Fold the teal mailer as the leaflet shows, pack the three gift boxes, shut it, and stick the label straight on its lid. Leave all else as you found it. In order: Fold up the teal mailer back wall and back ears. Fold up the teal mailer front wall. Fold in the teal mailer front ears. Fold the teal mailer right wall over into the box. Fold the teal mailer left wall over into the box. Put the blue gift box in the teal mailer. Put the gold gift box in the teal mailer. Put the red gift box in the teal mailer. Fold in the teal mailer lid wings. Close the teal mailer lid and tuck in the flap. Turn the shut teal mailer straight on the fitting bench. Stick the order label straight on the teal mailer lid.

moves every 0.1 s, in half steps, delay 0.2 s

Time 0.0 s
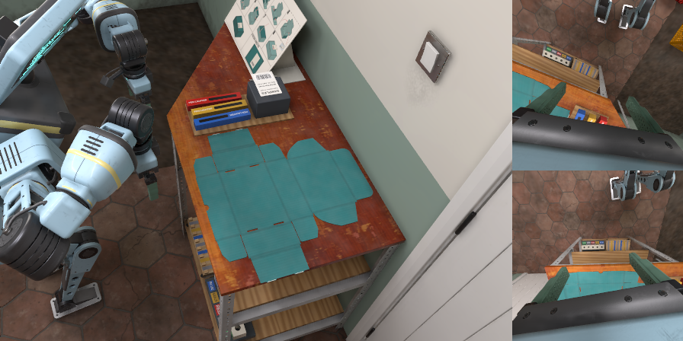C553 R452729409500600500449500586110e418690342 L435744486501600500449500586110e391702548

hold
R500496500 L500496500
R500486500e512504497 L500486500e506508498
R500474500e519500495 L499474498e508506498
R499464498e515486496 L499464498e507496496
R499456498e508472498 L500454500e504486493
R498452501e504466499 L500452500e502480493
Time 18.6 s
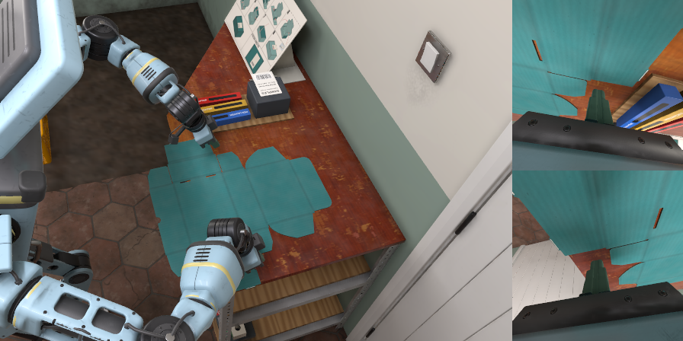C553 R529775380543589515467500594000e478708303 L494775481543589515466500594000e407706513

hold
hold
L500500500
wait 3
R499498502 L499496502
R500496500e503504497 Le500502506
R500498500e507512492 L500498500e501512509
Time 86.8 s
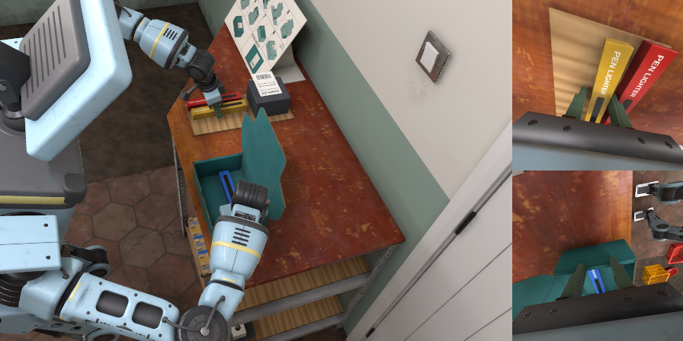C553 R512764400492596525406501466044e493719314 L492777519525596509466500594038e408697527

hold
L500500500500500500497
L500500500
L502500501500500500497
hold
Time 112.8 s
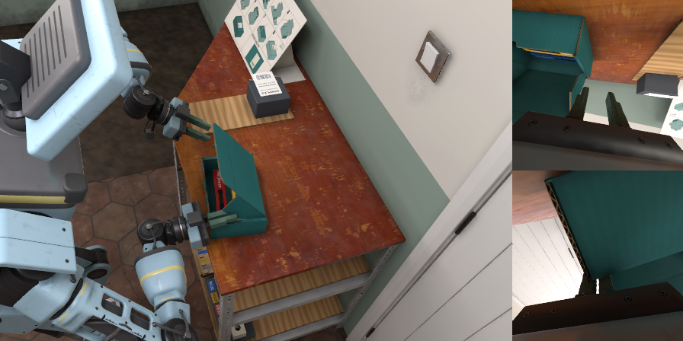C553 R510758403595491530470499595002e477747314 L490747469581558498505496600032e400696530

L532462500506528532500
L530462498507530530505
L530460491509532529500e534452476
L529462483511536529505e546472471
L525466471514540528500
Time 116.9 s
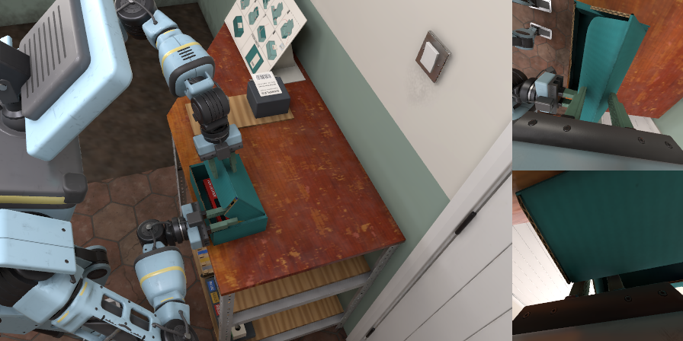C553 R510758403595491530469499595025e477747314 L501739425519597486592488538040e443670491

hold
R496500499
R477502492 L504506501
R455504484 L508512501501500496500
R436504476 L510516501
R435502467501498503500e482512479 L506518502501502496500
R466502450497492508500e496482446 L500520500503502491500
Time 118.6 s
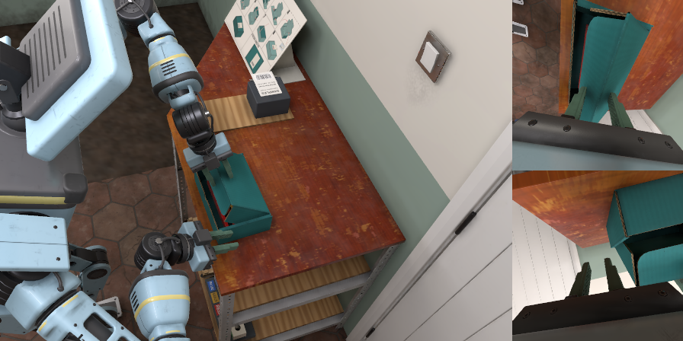C553 R512756383579548537457501590025e481720287 L499746424536593492588469536040e443668490

R525498494485498531500
R514500496492498518500
hold
R500502500499500502500
hold
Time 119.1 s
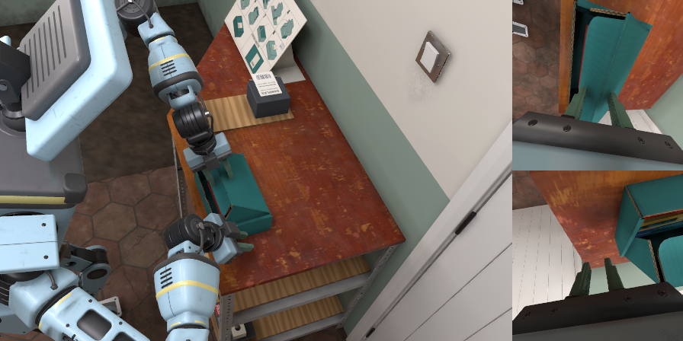C553 R518755381563571531456500590025e484712288 L499746424536593492588469536040e443668490

hold
R500500500 L502502501500500500490
L502502501500500500490
L500502500500500500496
hold
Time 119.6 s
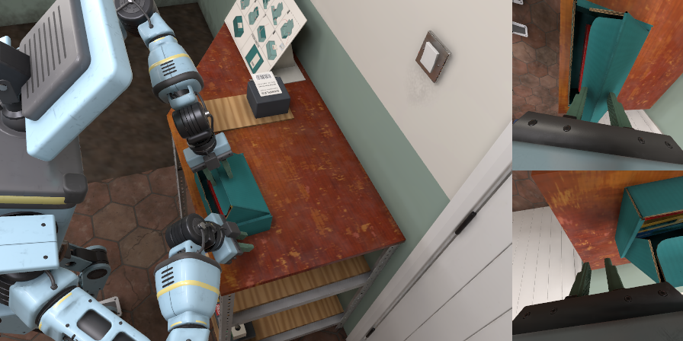C553 R518755381562572531456500590025e484712288 L500745424536593492588469536031e443668490

hold
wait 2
L499504502
L496510501503500492500
L492518499505500485500
L489524496508500482500
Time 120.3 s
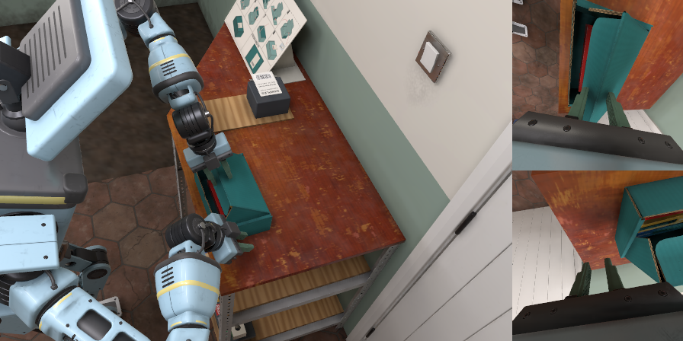C553 R518755381562572531456500590025e484712288 L499746424537593492588468536033e443668490

L489526496510500478500
L489528496510500476500
L489528496510500476500e515514480
L492526497509500480500e515514482
L494520498506500483500e512512483
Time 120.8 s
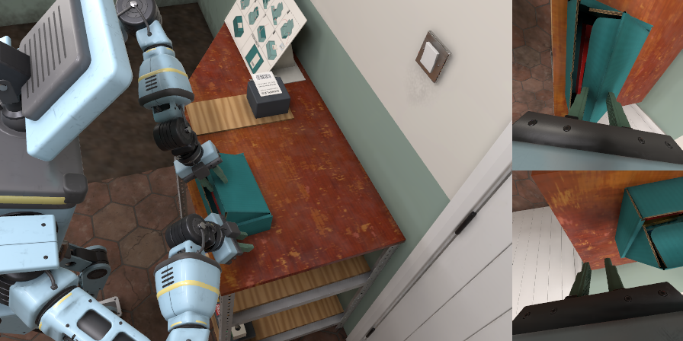C553 R518755381562572531456500590025e484712288 L497751423553585499581451533033e444669488

L496512499e507510492
R502500501 L498506499501502498500
hold
L500502500
hold
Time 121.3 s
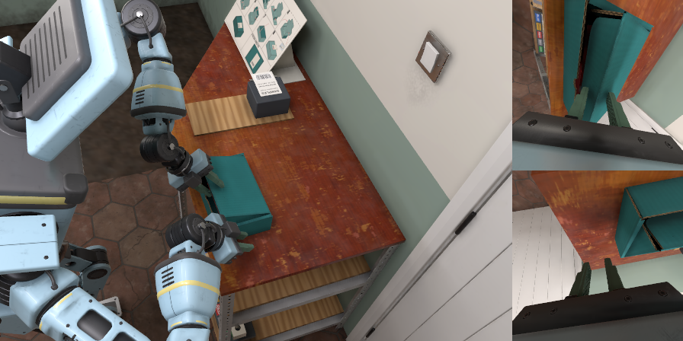C553 R519755382562572531456500590025e484712288 L496755423563577502573439530034e447672485

L500500500499500502506
L503502499496500511500
L506502500492500523509
L510502501488500534500
L509500499485500537516
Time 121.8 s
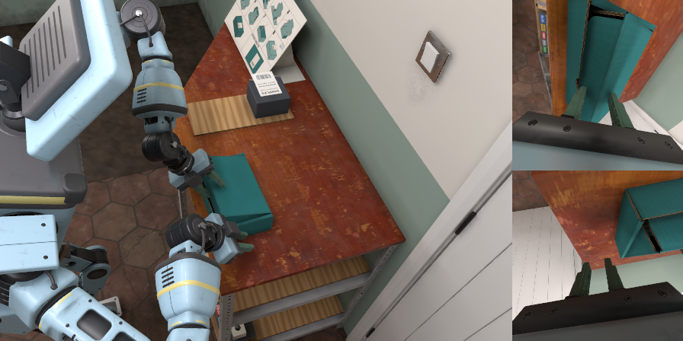C553 R518755381562572531456500590025e484712288 L496756423556583500578446531048e446671486

L498502495484500539500
L484504490484500539512
L480510491487500531500
L480520491490500524500
L485528495492500516500
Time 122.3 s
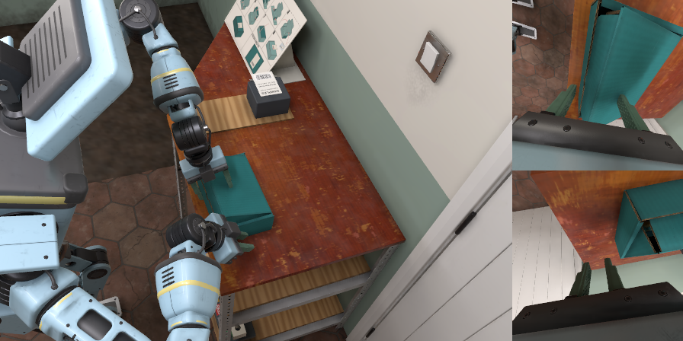C553 R519755382562572531456500590025e484712288 L495756422528595489591478536075e445672488

L491530497497500509500e504516499
L494528500
L494524500499500502500
hold
L498506499499500502500
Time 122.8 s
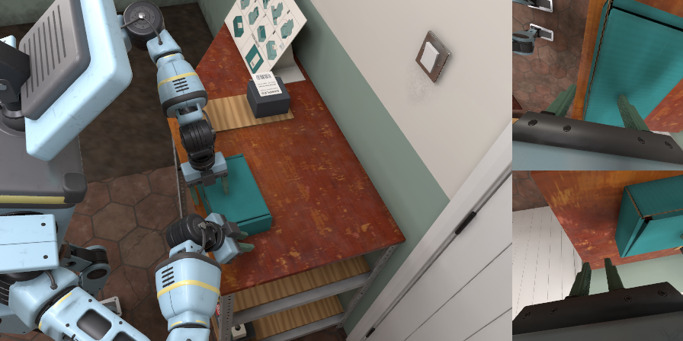C553 R519755381562572531456500590025e484711288 L492763420518597485592488536075e446677489

hold
hold
R508500513494488504496 L496496501508498501500
R518502527487474506492 L493490502515498501497
R526502536484464509500 L494482504520498498500
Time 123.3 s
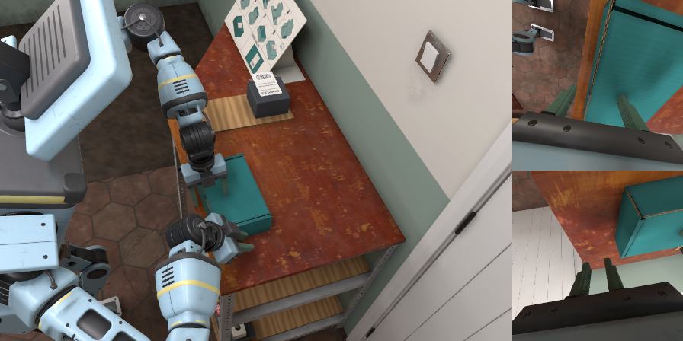C553 R519755383560573532453501588021e484711289 L492763421518598487592488537075e447678488

R526502541482458511496 L492480506524496498495
R527500543482456511500 L487482508523496493500
R527502543482456511496 L481486512522498491493
R528502541482456511500 L471492522518498485500e492460487
R526500541482456511500 L464498526512500479492e488466498
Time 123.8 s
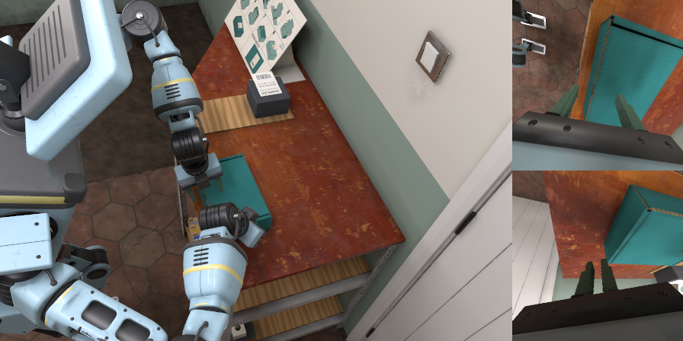C553 R527755393539584538423507564009e490706298 L488759423522597507590477536060e448669480

R528500541482456511500 L460502529510500478500e489474502
R528500541480456510497 L462502529510500478493e490478503
R527502539480456510500 L464506530508500477500e494488500
R527504539482456511495 L467508529508500477494
R524510540482456511500 L474514527510500478500
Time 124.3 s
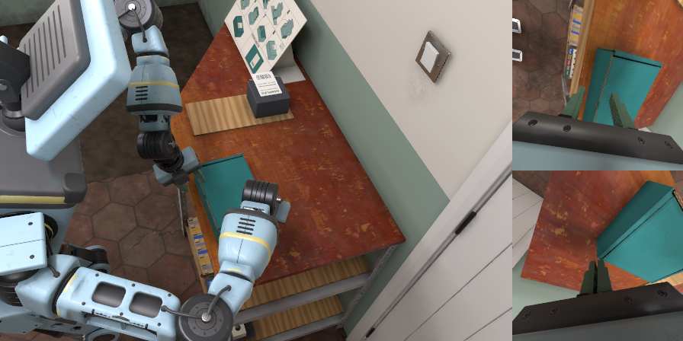C553 R534755404515593533404506526003e497702316 L478760430542589516583455533045e445662480

R520520541482456509500 L484522528510500478495
R511538536485462507500 L494532530510500476500
R503552528489472507500 L501538528508500475496e521556501
R499554515494484504500e495514534 L501536522507500479500e517568512
R497544501e496516511 L505530523506502483500e506564525
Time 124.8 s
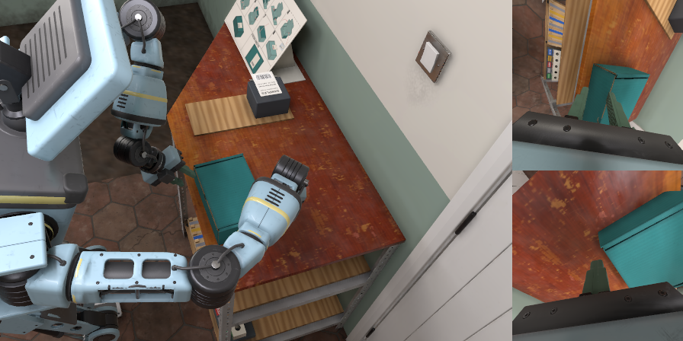C553 R538761414498597522400499492000e498703336 L475765437558578523572437528030e448667479

R491522484 L521516531503510491500e486544554
R484506471 L536506542501520496500e462526586
R482504466 L543504547500526500500e446520600
R485500469 L545502547499530502500e438516595
R486500472 L548502544500530500500e437516584
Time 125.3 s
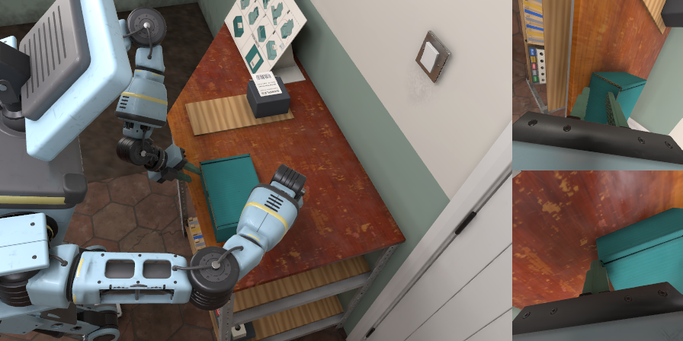C553 R536769410496598521401498488000e497707334 L481770447569571517568429517030e443682496

R486500472 L553502544500530500500e437522573
R484500478 L553500537500528500500e443522561
R484500480 L555500536500528500500e449522550
R481502483 L557502532500528500500e460520537
R480500485 L558502528500528500500e473516522
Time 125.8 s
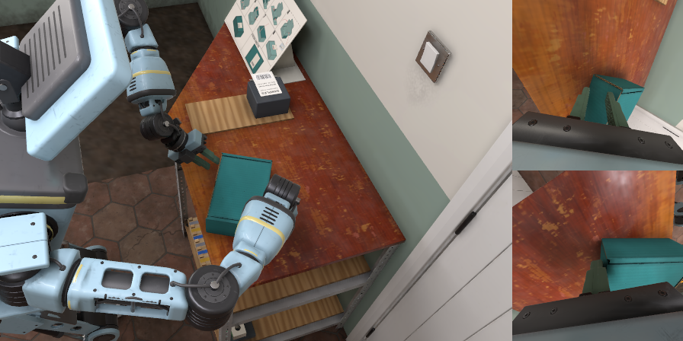C553 R532769403495598521401498488000e497706325 L495770458571571498571429498030e427687515

R481500489 L552502522500526500500e485512512
R484502492 L545500518498520499500e494506504
R491500497 L525500508498512499500e500502500
R496500499 L508500501500504500500e503500499
hold
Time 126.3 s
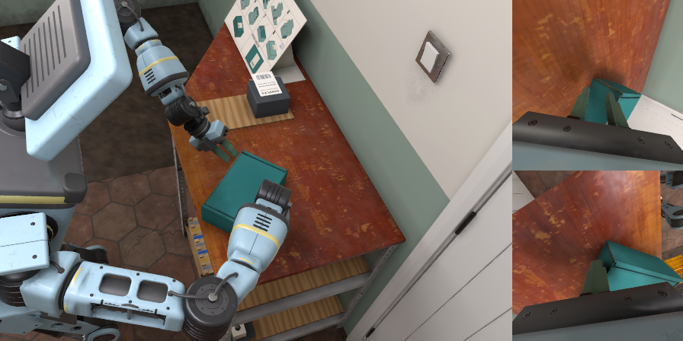C553 R527769400495598521401498488000e497706321 L507770464569571484569429484030e423689518

hold
hold
L500500500
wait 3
R518462489 L481482519e467498522
R536424481499500497500 L467464541501500498500e440490539
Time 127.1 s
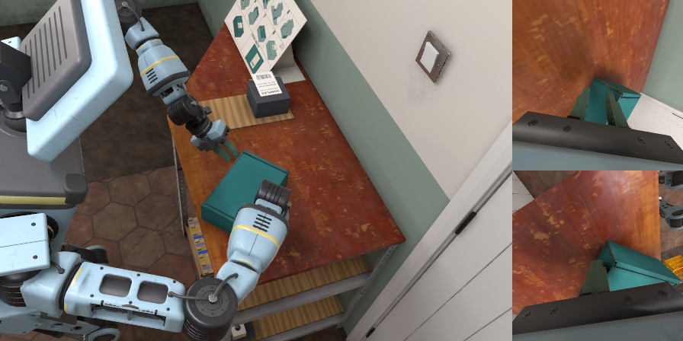C553 R527769400495598521401498488000e497706320 L507770464569571484569429484030e423689518

R541400480499500497500 L473460571502500494500e423492545
R529412484 L490470592503502491500e422500541
R520442492 L503472602505504487500e428500532
R505484498 L507476604506504487500e439500523
L508476606506502487500e442500520
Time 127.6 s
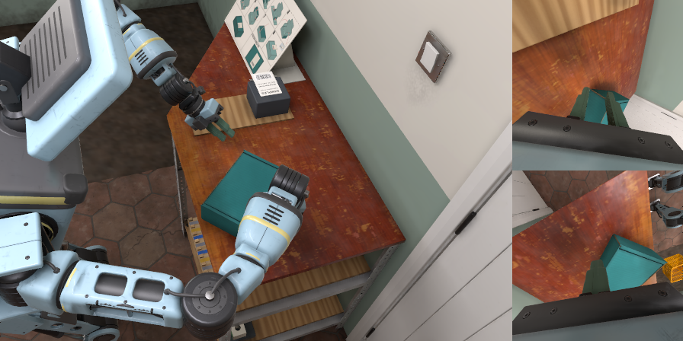C553 R535748396496598520401498488000e498696319 L503761484573566484564425481030e405688528

L508478606505502487503e455492514
L508476606505502487500
L508472604506502487500
L507480589506502489500
L507482577503502491500
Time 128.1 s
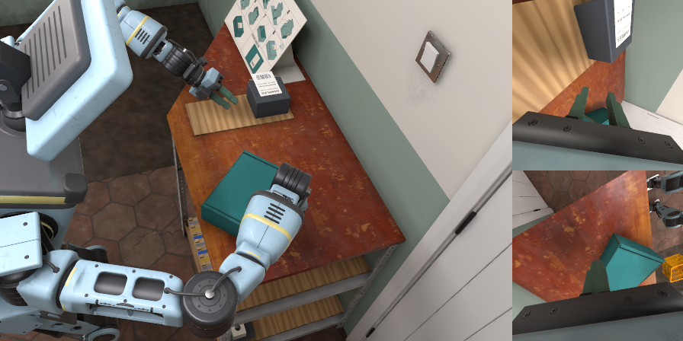C553 R535748396496598520401498488000e498696320 L505755513580558486554419475033e395684531

L506484574503500491500
L507480585506500489500
L507478596506502489500
Re500498500 L505480590504502489500e494526506
L504484575503502491500e494528504
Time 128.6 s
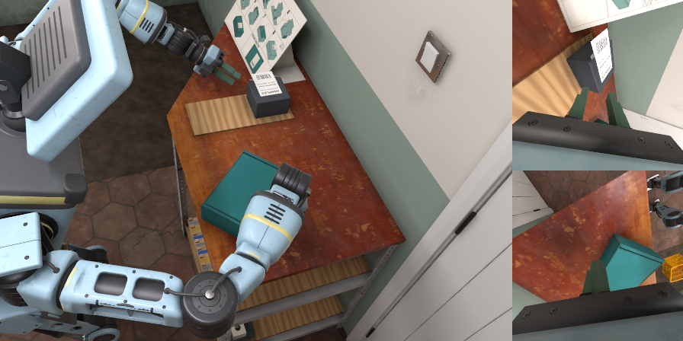C553 R535748396496598520401498488000e498696320 L506750533585551487546416471033e395680530

L502492543e497520503
Le499510502
hold
hold
L500500500
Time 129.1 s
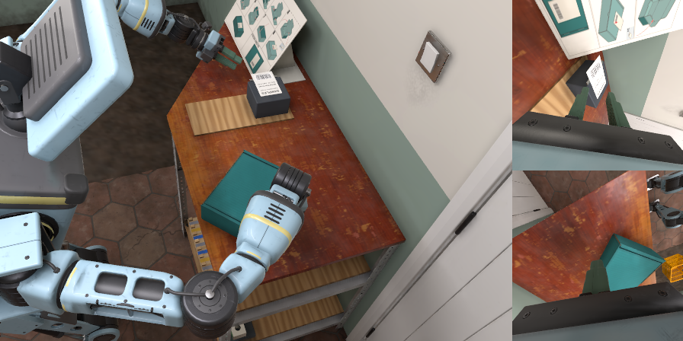C553 R535748396496598520401498488000e498696319 L507746546587546486541414469033e395685531

hold
L506508502498500493500
L513520505496500482500
L515530512492500474500
L516530514491498471500
L521532513490498469500
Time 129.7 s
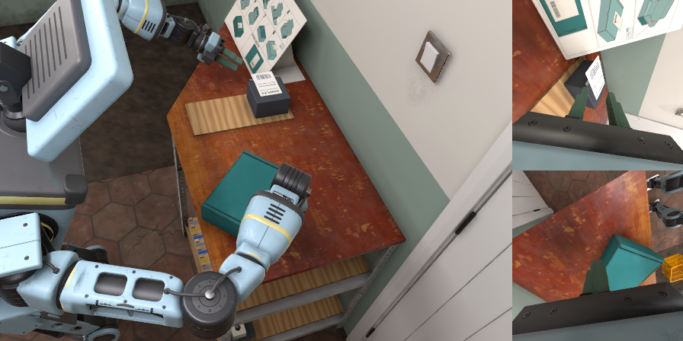C553 R535748396496598520401498488000e498696319 L509749546591539485533410471033e394696532

L528534512490500467500
L534532512491498471500
L537522502494498481500
L537510496
L534504495
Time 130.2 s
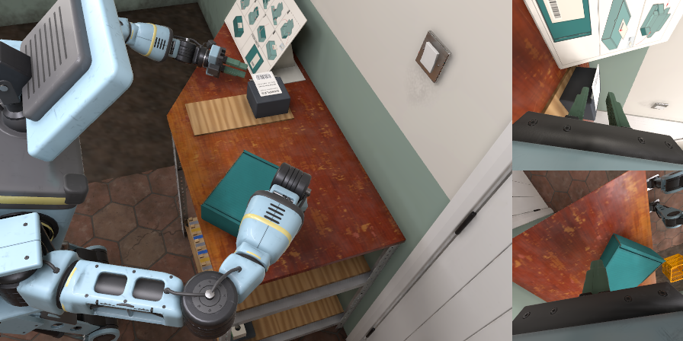C553 R535748396496598520401498488000e498696319 L516758550598512484508402480033e404715526

L527502495
L516502497
hold
hold
L500498500500500500467
